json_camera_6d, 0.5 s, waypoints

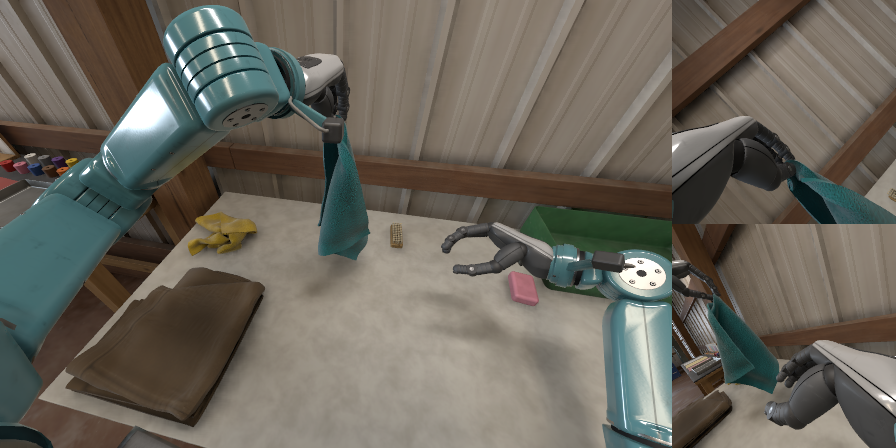R 212 60 463, -90 36 25, -11 -73 67, 33, tips 16 24 124, 21 71 125, 4 74 125. L -1 -163 410, 21 26 94, -32 93 -18, 0, tips 17 -45 122, 22 -59 126, 4 -53 124. Base. Head 18 42. Camera 580, 0 -74 -67
{"right": {"position": [0.212, 0.060, 0.463], "rotation": [-0.423, -0.580, -0.696, -0.110, -0.730, 0.675], "gripper": 0.033, "thumb": [0.016, 0.024, 0.124], "index": [0.021, 0.071, 0.125], "middle": [0.004, 0.074, 0.125]}, "left": {"position": [-0.001, -0.163, 0.410], "rotation": [0.923, 0.264, -0.280, -0.322, 0.929, -0.184], "gripper": 0.000, "thumb": [0.017, -0.045, 0.122], "index": [0.022, -0.059, 0.126], "middle": [0.004, -0.053, 0.124]}, "base": [0.000, 0.000, 0.000], "head": [0.314, 0.734]}

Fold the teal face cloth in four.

{"right": {"position": [0.154, 0.005, 0.496], "rotation": [-0.274, -0.633, -0.724, -0.251, -0.679, 0.689], "gripper": 0.040, "thumb": [0.015, 0.020, 0.124], "index": [0.021, 0.074, 0.126], "middle": [0.004, 0.075, 0.125]}, "left": {"position": [-0.001, -0.164, 0.410], "rotation": [0.923, 0.264, -0.281, -0.322, 0.929, -0.183], "gripper": 0.000, "thumb": [0.020, -0.073, 0.106], "index": [0.019, -0.034, 0.113], "middle": [0.005, -0.044, 0.119]}, "base": [0.000, 0.000, 0.000], "head": [0.312, 0.734]}
